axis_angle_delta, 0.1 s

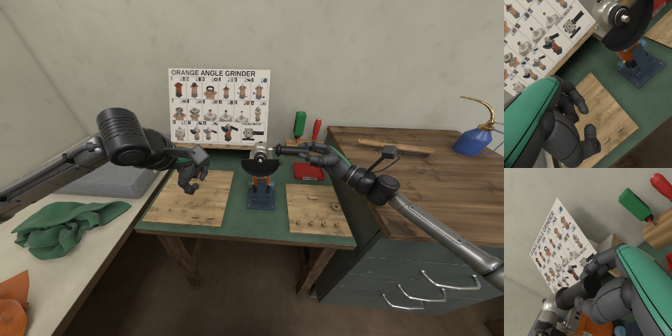R 584 -154 222, 18 98 4, 98 -18 0, 21, tips 16 29 124, 23 66 125, 6 65 124, -10 43 56, -22 42 51. L 462 136 204, 1 0 -100, -96 27 -1, 7, tips 18 -31 106, 18 -63 108, 6 -44 74, -10 -40 66, -21 -39 59. Base. Head 0 31. Camera 153 0 517, 77 0 -64, 0 -100 0

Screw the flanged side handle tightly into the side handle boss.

right position: 0.0 0.6 -0.1; rotation: 0.16 0.80 -0.58 0.1; gripper: 0.6; thumb: 0.3 3.1 -1.3; index: -0.2 -1.8 -0.6; middle: 0.0 -1.5 -0.7; ring: 0.0 0.0 0.0; little: 0.0 0.0 0.0
left position: 0.0 0.0 -0.1; gripper: 0.8; index: 0.0 0.1 0.0; middle: 0.0 0.0 0.0; ring: 0.0 0.0 0.0; little: 0.0 0.0 -0.1
base: 0.0 0.0 0.0
